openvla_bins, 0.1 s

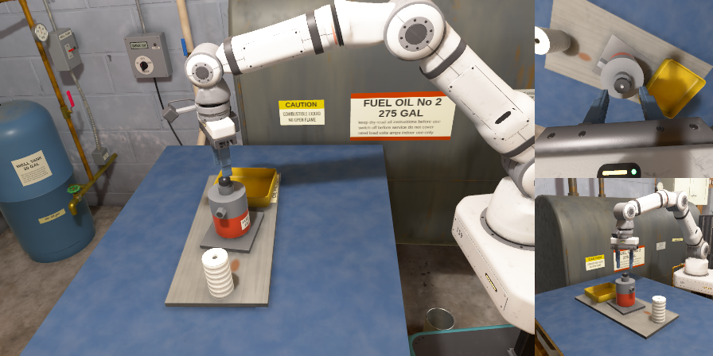R -98 -28 926, 8 83 56, -41 -48 77, 46. Camera 679, -9 -83 -55

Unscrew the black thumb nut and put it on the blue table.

128 129 128 128 130 129 106
